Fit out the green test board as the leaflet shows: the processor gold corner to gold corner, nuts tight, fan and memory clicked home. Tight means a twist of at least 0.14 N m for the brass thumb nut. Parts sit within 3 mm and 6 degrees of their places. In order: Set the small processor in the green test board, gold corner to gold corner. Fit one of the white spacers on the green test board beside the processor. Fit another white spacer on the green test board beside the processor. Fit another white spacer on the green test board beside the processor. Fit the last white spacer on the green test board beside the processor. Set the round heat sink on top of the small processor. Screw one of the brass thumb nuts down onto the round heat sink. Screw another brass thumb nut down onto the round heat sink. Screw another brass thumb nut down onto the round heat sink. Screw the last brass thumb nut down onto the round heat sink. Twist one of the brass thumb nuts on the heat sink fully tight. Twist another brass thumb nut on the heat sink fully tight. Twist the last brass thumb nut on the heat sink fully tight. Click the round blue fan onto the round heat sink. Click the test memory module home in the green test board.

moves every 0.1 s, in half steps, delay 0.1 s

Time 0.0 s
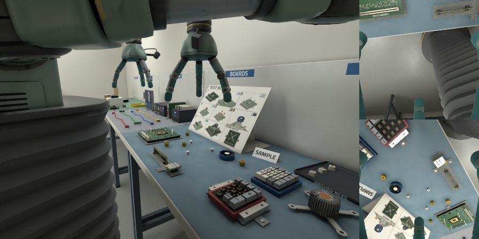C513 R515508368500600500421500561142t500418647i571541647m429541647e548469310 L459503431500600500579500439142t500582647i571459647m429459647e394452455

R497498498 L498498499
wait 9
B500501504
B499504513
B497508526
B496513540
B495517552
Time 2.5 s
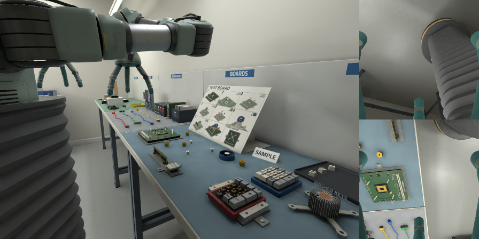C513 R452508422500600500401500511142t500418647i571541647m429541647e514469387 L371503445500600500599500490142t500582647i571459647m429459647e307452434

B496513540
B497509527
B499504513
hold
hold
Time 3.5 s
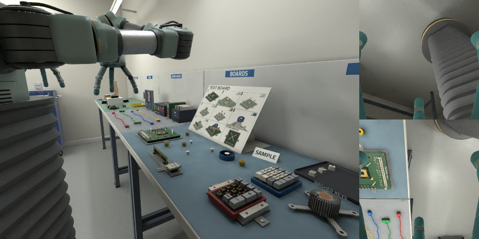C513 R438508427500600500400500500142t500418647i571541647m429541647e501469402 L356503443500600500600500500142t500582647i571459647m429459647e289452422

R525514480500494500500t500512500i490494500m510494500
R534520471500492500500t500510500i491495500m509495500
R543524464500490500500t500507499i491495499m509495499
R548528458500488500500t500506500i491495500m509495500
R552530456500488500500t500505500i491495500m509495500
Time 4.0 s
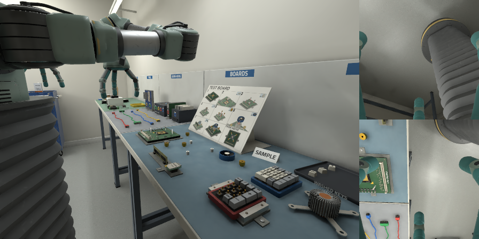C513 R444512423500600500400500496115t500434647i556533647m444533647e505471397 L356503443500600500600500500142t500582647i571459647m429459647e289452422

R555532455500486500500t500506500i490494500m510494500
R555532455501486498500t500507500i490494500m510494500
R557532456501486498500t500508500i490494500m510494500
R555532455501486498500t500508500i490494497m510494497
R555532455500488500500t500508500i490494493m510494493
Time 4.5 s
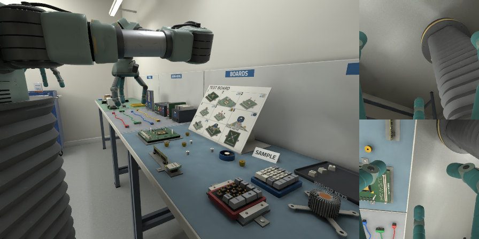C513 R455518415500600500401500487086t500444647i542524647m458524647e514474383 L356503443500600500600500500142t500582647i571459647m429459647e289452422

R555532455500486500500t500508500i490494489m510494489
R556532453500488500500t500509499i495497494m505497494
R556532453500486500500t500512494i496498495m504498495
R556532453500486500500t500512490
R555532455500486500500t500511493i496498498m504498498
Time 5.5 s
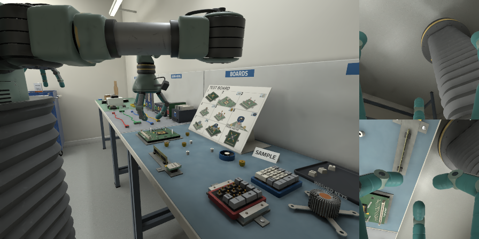C513 R477532399500600500405500469045t500468636i526515634m474515634e524478349 L356503443500600500600500500142t500582647i571459647m429459647e289452422

R556532453500486500500i503502501m497502501
R558532454500486500500
R557532456501486498500
R555534455501486498500e490496428
R554536457501486498500
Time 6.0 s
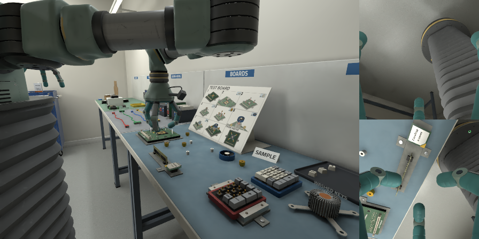C513 R488539391499600500408500461051t500466635i529517635m471517635e523476331 L356503442500600500600500500142t500582647i571459647m429459647e289452422

R551538457500486500500
R544538463500488500500
R535536469500490500500
R524532477500492500500
R518526485501494498500
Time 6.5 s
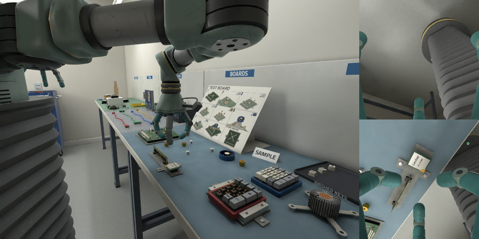C513 R497546384499600500411500454052t500466635i529517635m471517635e521475319 L356503442500600500600500500142t500582647i571459647m429459647e289453422

R508520490
R503514495
R499508497500498500500
R499502497
hold
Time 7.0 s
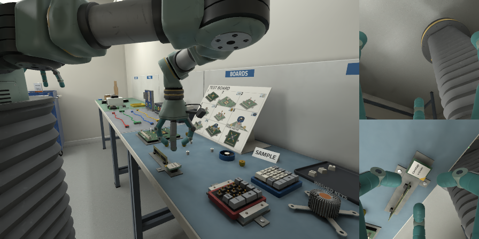C513 R498550383500600500413500452052t500466635i529517635m471517635e521475317 L356503443500600500600500500142t500582647i571459647m429459647e289453422

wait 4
R497494498
hold
hold
R497496496
hold
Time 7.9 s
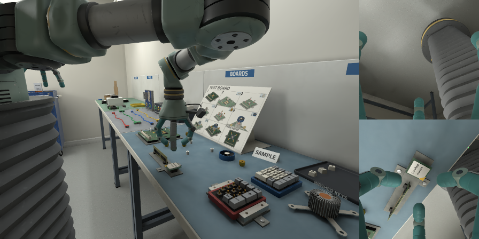C513 R498550383500600500413500451052t500466635i529517635m471517635e520475317 L356503443500600500600500500142t500582647i571459647m429459647e289453422

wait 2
R496508500
R492522502
R488542505
R486556504498500499500
R489566503
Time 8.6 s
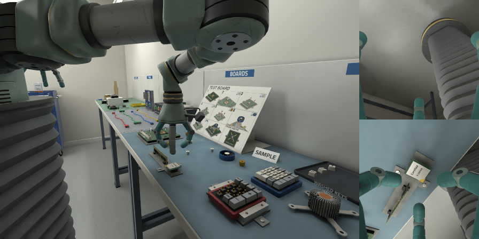C513 R497554383500600500413500451052t500466635i529517635m471517635e521475319 L356503442500600500600500500142t500582647i571459647m429459647e289453422

R493570501
R496564500501500498500
R497552498
R497536498
R497524498
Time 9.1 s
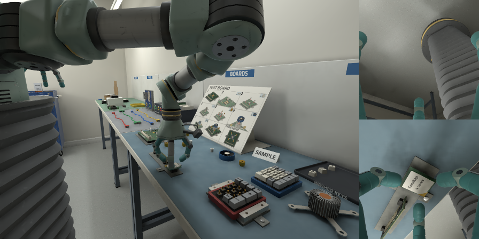C513 R496566384500600500413500451052t500466635i529517635m471517635e522477325 L356503443500600500600500500142t500582647i571459647m429459647e289453422

R498512499
hold
hold
hold
R499498497t500502498i498499498m502499498
Rt500503498i497498499m503498499
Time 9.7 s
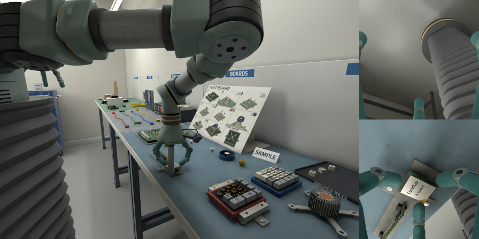C513 R496569384500600500413500451051t500466635i529517635m471517635e523477327 L356503443500600500600500500142t500582647i571459647m429459647e289453422

Rt500508496i491495496m509495496
Rt500502500i496498499m504498499
Rt500498500i502501499m498501499
Rt500496501
Ri504502500
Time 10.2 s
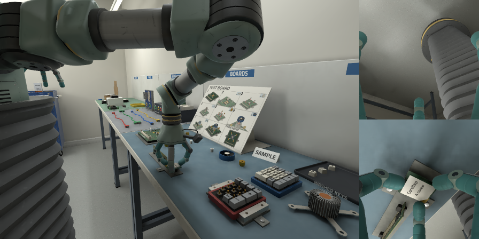C513 R497569384500600500413500451043t500470632i525515632m475515632e523477327 L356503443500600500600500500142t500582647i571459647m429459647e289453422

hold
hold
R498498499t500503500i496498500m503498500
Rt500504500m504498500
Ri496498500
Rt500504500i496498500m504498500
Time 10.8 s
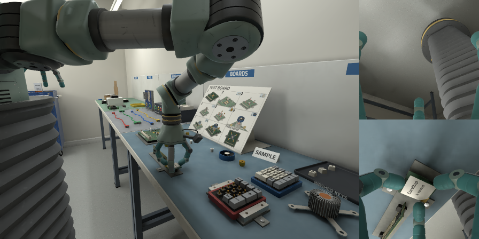C513 R497569384500600500413500451042t500471633i525514632m475514632e523477327 L356503443500600500600500500142t500582647i571459647m429459647e289453422

Rt500503499i497499499m502499499
Rm503499498
Rt500502499i497499498m503499498
hold
hold
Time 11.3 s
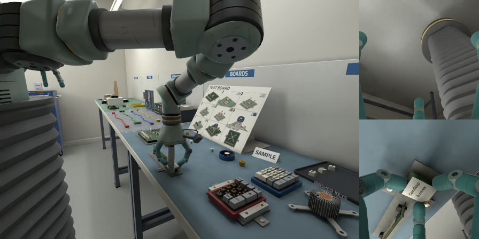C513 R497569384500600500413500451039t500473632i524514632m476514632e523477327 L356503443500600500600500500142t500582647i571459647m429459647e289453422

R498494499
R498488499
R498470499e499504490
R498450499
R497424505
R494404519
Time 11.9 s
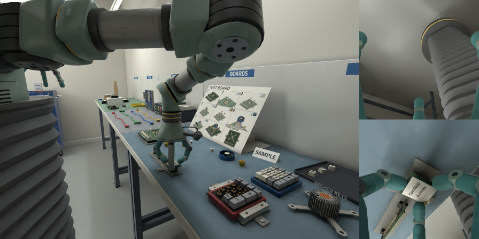C513 R497566384500600500413500451039t500473632i524514632m476514632e522477325 L356503443500600500600500500142t500582647i571459647m429459647e289452422

R487396552
R480400590
R473426627
R467454649
R464478663
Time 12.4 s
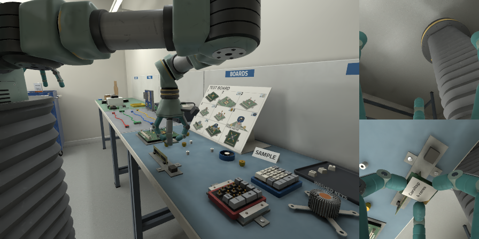C513 R495549395501600500413501451039t500473632i524514632m476514632e523477332 L356503442500600500600500500142t500582647i571459647m429459647e289452422

R462490667
R462494667e474522675
R462496667e462512671
R462496667e449508666
R464496668
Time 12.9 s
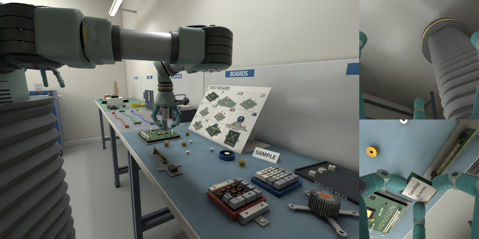C513 R488547426500600499413500451039t500473632i524514632m476514632e521482364 L356503443500600500600500500142t500582647i571459647m429459647e289452422

R464494668501502498500
R464498668
R464506663
R465516657
R470534628
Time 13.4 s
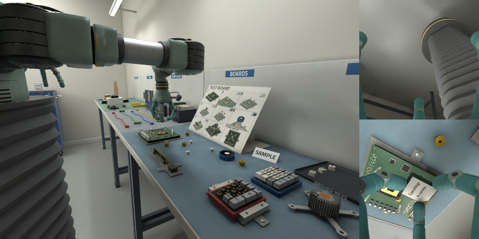C513 R482547458500600499412500452039t500473632i524514632m476514632e508483393 L356503443500600500600500500142t500582647i571459647m429459647e289452422

R478548598
R486554558
R492550530
R496534511
R498520503
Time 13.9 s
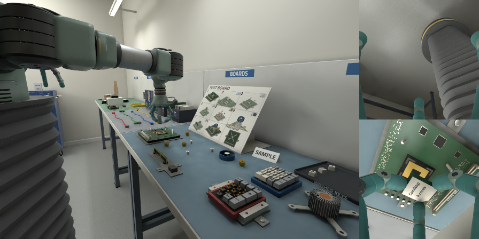C513 R478555477500600499412500452039t500473632i524514632m476514632e494487409 L356503443500600500600500500142t500582647i571459647m429459647e289452422

R498508499
hold
hold
hold
hold
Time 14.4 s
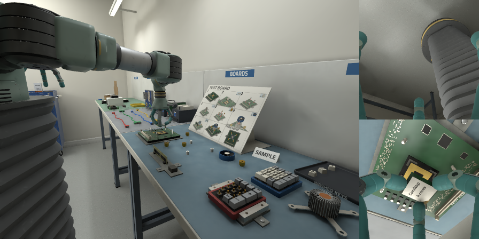C513 R477558478501600499412500452039t500473632i524514632m476514632e493489410 L356503443500600500600500500142t500582647i571459647m429459647e289452422

R498498499
R498500503498496499500
R497504505
R497506505497496498500t500502499m502499500
R496508503
R498510499
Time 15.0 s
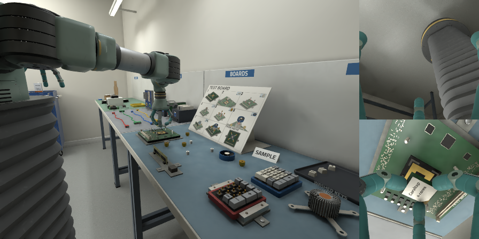C513 R478559479501600498413500450039t500474632i524514632m475514633e491489411 L356503443500600500600500500142t500582647i571459647m429459647e289452422

R499512497
R499512497
R497512496i497500499
R497510498
R497510496
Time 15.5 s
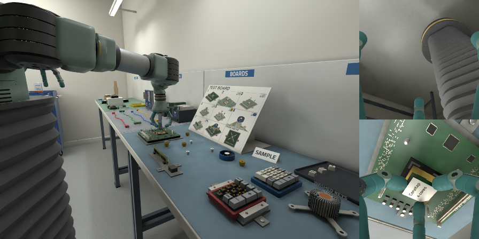C513 R478562479501600498413500450039t500474632i523514632m475514633e490491412 L356503443500600500600500500142t500582647i571459647m429459647e289452422

R497510498m503499498
R497512496
R499512497
R499512497i498499500
R499510497
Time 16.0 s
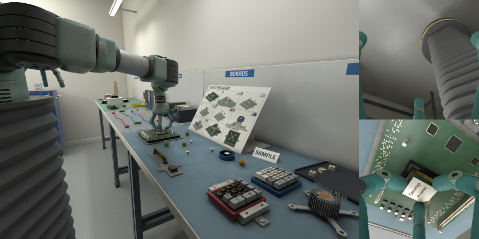C513 R478565479501600498413500450039t500474632i523514632m475514632e490492412 L356503443500600500600500500142t500582647i571459647m429459647e289452422

R497512498i498498499m503498499
R497512498t500501500
R497510496i499499499m502499500
R497506496t500501500
Rt500501500
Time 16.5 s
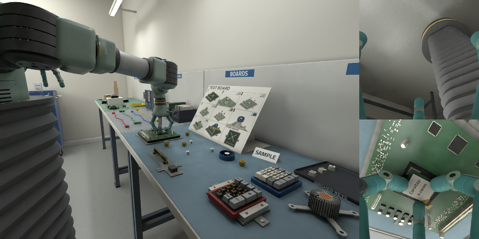C513 R477568479501600498413500450034t500476632i521512631m477513632e489494412 L356503443500600500600500500142t500582647i571459647m429459647e289452422

Rm502499499
R497496496
R497496498494498499500t500501500
R493496501488498498500
R493498501
R494500499i499499501
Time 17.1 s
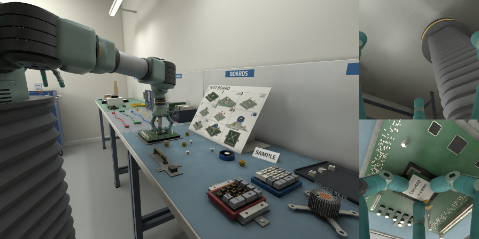C513 R477568479502600494414499450033t500476632i521512631m478512632e487494413 L356503442500600500600500500142t500582647i571459647m429459647e289452422

R497502498
hold
R497496496
hold
hold
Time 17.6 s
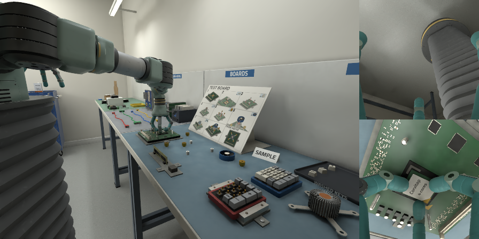C513 R477568480502600492414498450032t500476632i520511631m478512631e485494415 L356503442500600500600500500142t500582647i571459647m429459647e289452422

hold
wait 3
Rt500498500i502501500m499501500
Rt500494501i506504501m496503501
Rt500492502i508505502m494504502
Rt500493502i507504502m494504502
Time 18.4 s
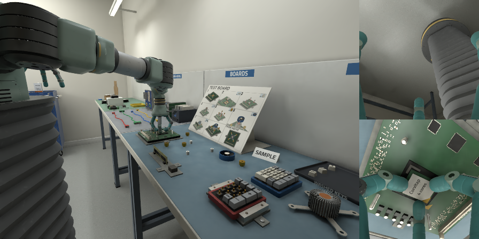C513 R477568480502600492414498450035t500474632i522512631m478513632e485494415 L356503443500600500600500500142t500582647i571459647m429459647e289452422

Rm494504502
R497496498m494503502
R497488498m495503502
R497474498m495502502
R498452499t500500499m499500500
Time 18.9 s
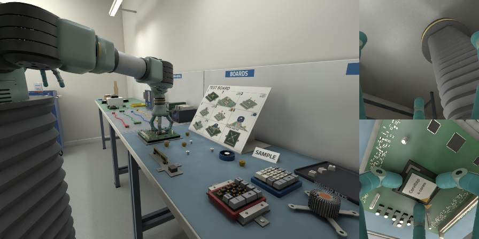C513 R477568480502600492414498450050t500467634i528516633m471517633e485494415 L356503443500600500600500500142t500582647i571459647m429459647e289452422

R499434497m502499500
R500428496
R500432496m502499499
R497444496
R497458496
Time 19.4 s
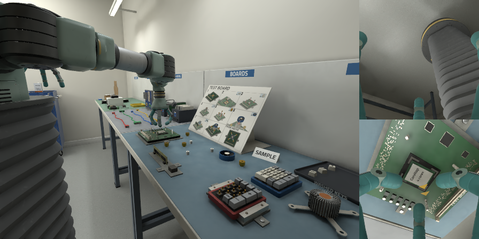C513 R477558480502600493414498449050t500467633i528516633m471517634e487488415 L356503442500600500600500500142t500582647i571459647m429459647e289452422

R497472498
hold
R497492496
hold
hold
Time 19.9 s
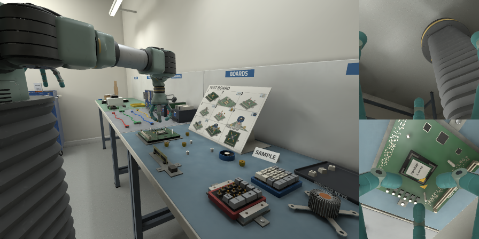C513 R477553480502600492414498449049t500467633i528516633m472516633e487485414 L356503443500600500600500500142t500582647i571459647m429459647e289452422

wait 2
R500506500499514497500t500505500i496498499m505497500
R503516502500530496500t500511500i490494499m510494500
R504532505499550493500t500501500i497498499m503498499
R506544506500566491500t500498500i498499500m502499500
R506552506501574489500t500504500i496498500m503498500
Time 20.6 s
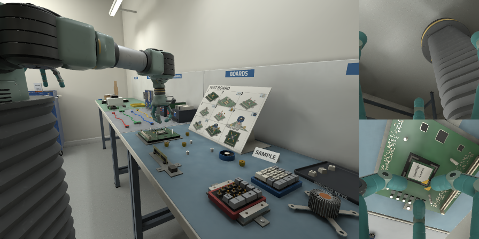C513 R477556480503600492407500464036t500473633i523513633m478513632e486486415 L356503443500600500600500500142t500582647i571459647m429459647e289452422

R504554505503572490500t500505499i497498499m503498499
R502548501504552493500i497498498m503498498
R501540498502530497500i499500500m501500500
R499526497i498499499m502499499
R499514497t500501501i499499501m501499501
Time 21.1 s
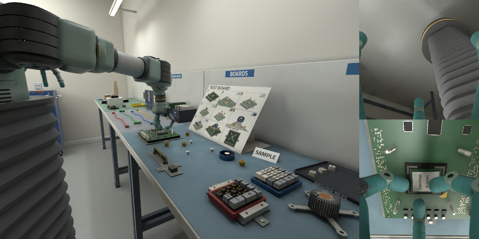C513 R479565482505599491400505500029t500477632i520511632m481511632e482493417 L356503443500600500600500500142t500582647i571459647m429459647e289452422

Rt500501500i499499500m501499500
R497500496t500502500i498499500m502499500
Rt500501500i499500500m501500500
Rt500502499i498499499m502499499
Rt500501501i501500501m499501501
hold
Rt500500501
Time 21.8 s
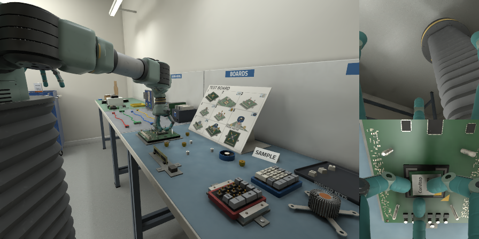C513 R479567482505599491400505500025t500479633i518510632m482510632e482494417 L356503443500600500600500500142t500582647i571459647m429459647e289452422

hold
hold
R498494495
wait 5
R498496495
R499496493
hold
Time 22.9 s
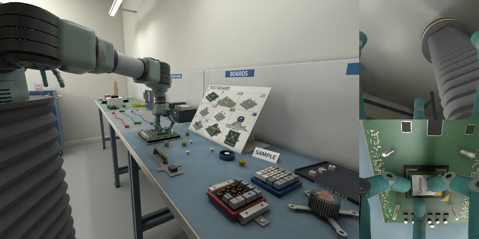C513 R479567481505599491400505500026t500479633i518510633m482511633e482494417 L356503443500600500600500500142t500582647i571459647m429459647e289452422

R500498491
R500498491
hold
R500496491
hold
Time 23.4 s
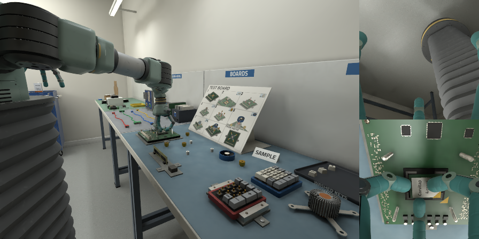C513 R479567480505599491400505500026t500479633i518510633m482511633e483494416 L356503443500600500600500500142t500582647i571459647m429459647e289452422

hold
R500496496
hold
hold
hold
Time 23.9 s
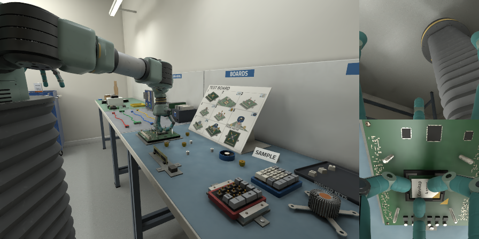C513 R479567480505599491400505500026t500479633i518510633m482511633e484494416 L356503443500600500600500500142t500582647i571459647m429459647e289452422

R497488496t500496500i503502500m497502500
R497478496t500491500i508505500m492504500
R497462496502500501500
R497446496503500502500
R497430496507500504500
R498420495509500505500
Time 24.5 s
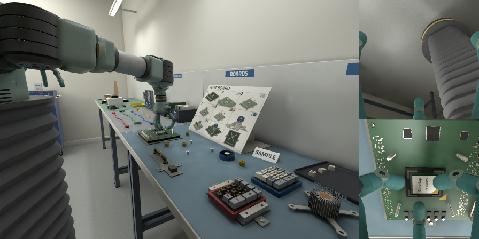C513 R479563480504600492400504500042t500471633i525514633m475514633e485492415 L356503443500600500600500500142t500582647i571459647m429459647e289452422

R500422496510500506500
R498432495510500506500
R497446496509500505500
R497458496
R497472498503500502500
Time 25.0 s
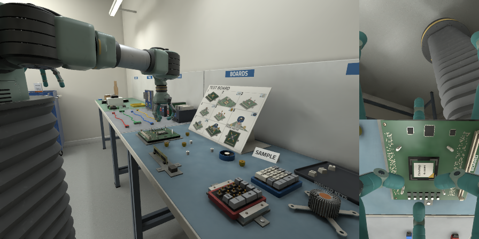C513 R479550480501600498400501501044t500470633i526515633m474515633e491485411 L356503442500600500600500500142t500582647i571459647m429459647e289452422

hold
hold
hold
hold
Rt500498502i502501502m498501502
Rt500487510i511507510m489507510
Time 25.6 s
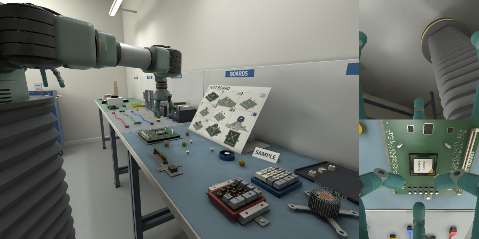C513 R479547480500600499400500501044t500470633i526515633m474515633e492484410 L356503443500600500600500500142t500582647i571459647m429459647e289452422

Rt500469515i527516515m472516515
Rt500456511i536521512m464521512
Rt500466504i532518504m468519504
Rt500478499i520512499m480512499
Rt500491498i509505498m491505498
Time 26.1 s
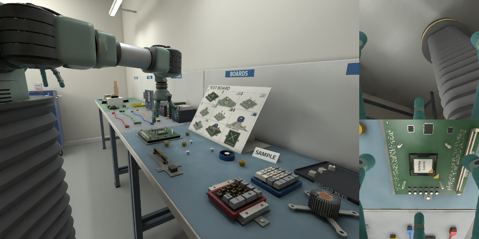C513 R479547480500600499400500501135t500424648i565538648m435538648e492484410 L356503443500600500600500500142t500582647i571459647m429459647e289452422

hold
hold
R507496479500502500500t500509500i493496500m507496500
R518496460500504500500t500513500i490494500m510494500
R532496433500506500500t500512500i490495500m510494500
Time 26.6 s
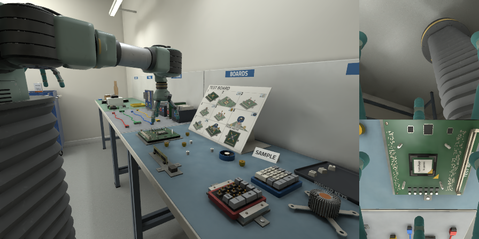C513 R480547479500600499400500501137t500424647i566538647m434538647e493484410 L356503443500600500600500500142t500582647i571459647m429459647e289452422

R544496412500508500500t500508499i491495499m509495499
R556496391500512500500t500505500i491495500m509495500
R566498374500514500500t500504500i491494500m509495500
R571496363500514500500t500505500i490494500m510494500
R572496362500514500500t500507500i490494500m510494500
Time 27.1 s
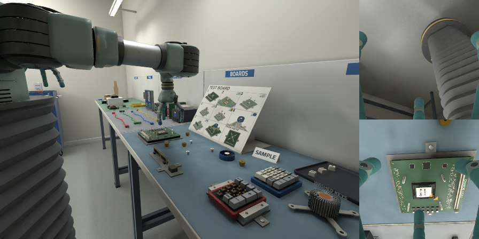C513 R490547461500600500400500508106t500436647i552530647m448530647e506484396 L356503442500600500600500500142t500582647i571459647m429459647e289452422

R569496367500514500500t500508500i490494500m510494500
R564496377500512500500t500508500i490494500m510494500
R553496397500510500500t500508500i490494500m510494500
R541498413499508502500t500508500i489494500m510494500
R532496433497506501500t500508500i489494500m511494500
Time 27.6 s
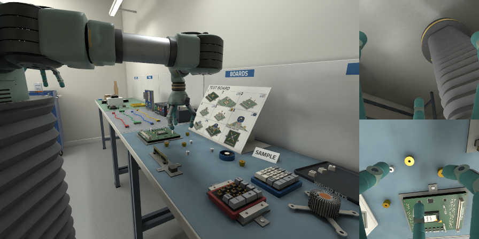C513 R502547438500600500401500516075t500448647i537521647m463521647e519483371 L356503442500600500600500500142t500582647i571459647m429459647e289452422

R524496449497506501500t500511500i489494500m511494500
R516496468t500512500i489494500m511494500
R506498481500502500500t500512500i489494500m511494500
Rt500513500i490494500m510494500
Rt500513500i495497500m505497500
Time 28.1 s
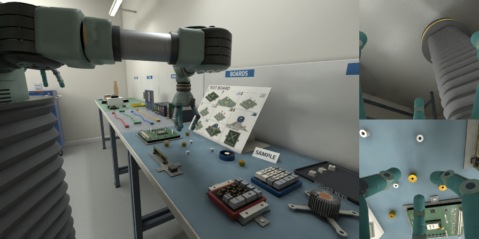C513 R507547431500600499402500519040t500465647i521512647m479512647e521482362 L356503443500600500600500500142t500582647i571459647m429459647e289452422

R499496497t500513500i496498500m504498500
Rt500502500i497498499m503498499
Rt500502500i499499500m502499500
Rt500502499i498499499m502499499 B499496500
Rt500506498i496497498m504497498 B495488500
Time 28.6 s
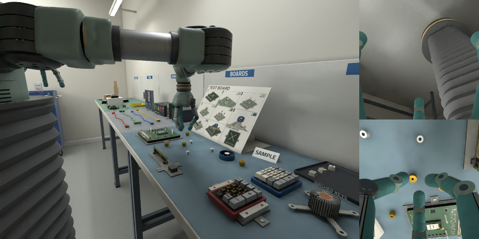C513 R507547430500600499402500519024t500476647i516509647m485509647e522482362 L356503443500600500600500500142t500582647i571459647m429459647e289452422

Rt500505500i500500499m499500500 B491478500
Rt500502500i497498499m503498499 B487468500
Ri502502501m498501501 B484458500
Rt500501500i502501501 B480450500
B478444499
